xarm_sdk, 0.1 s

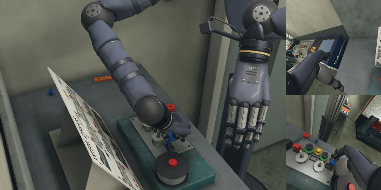R 324 -237 982, -15 -15 -98, -66 75 -1, 9, tips 15 35 124, 24 60 125, 6 59 125, -10 43 56, -22 42 51. L 503 -78 1239, 0 0 -100, -100 0 0, 96, tips 15 12 123, 21 -106 124, 4 -106 125, -13 -107 122, -28 -104 102. Camera 1074 -126 1739, -76 -20 -62, -26 97 0
right.set_servo_cartesian([323.9, -237.0, 981.5, -179.3, -12.1, -139.1])
right.set_gripper_position(82)
right.move_thumb(15.1, 34.9, 124.2)
right.move_index(23.6, 59.6, 124.9)
right.move_middle(5.9, 58.7, 125.2)
right.move_ring(-10.0, 43.3, 55.7)
right.move_little(-21.9, 41.7, 50.9)
left.set_servo_cartesian([502.9, -77.9, 1238.8, 180.0, 0.0, -90.0])
left.set_gripper_position(850)
left.move_thumb(15.0, 12.0, 123.1)
left.move_index(21.1, -105.6, 124.2)
left.move_middle(4.0, -106.2, 125.3)
left.move_ring(-12.6, -106.9, 121.5)
left.move_little(-28.2, -104.4, 102.2)

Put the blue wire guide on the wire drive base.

right.set_servo_cartesian([324.2, -236.1, 976.4, -179.3, -12.1, -139.1])
right.set_gripper_position(0)
right.move_thumb(15.9, 48.5, 119.6)
right.move_index(22.7, 54.1, 123.0)
right.move_middle(5.6, 51.3, 122.0)
right.move_ring(-10.1, 43.6, 55.6)
right.move_little(-21.5, 41.7, 50.8)
left.set_servo_cartesian([502.6, -77.9, 1238.6, 180.0, 0.0, -90.0])
